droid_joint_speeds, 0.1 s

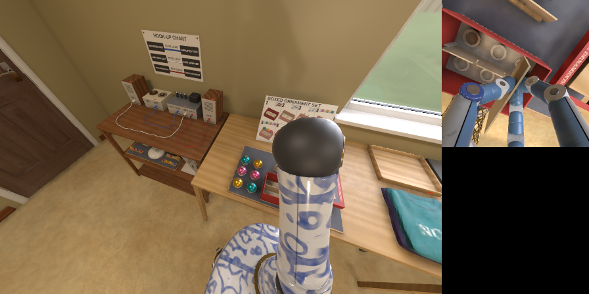R joints -49 28 -64 124 41 42 49, 454 -31 146, 13 -1 -99, 0 -100 1, 0, tips 0 -8 146, 5 4 145, -5 4 145. Torso joints 499. Base. Camera 13 179 760, 61 24 -75, 36 -93 0

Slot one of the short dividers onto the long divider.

[0.09, 0.04, 0.09, 0.00, 0.04, 0.02, -0.08, 0.76, 0.000, 0.000, 0.000, 0.000, 0.000, 0.000, 0.000, 0.000, 0.000, 0.000, 0.000, 0.000, 0.00]
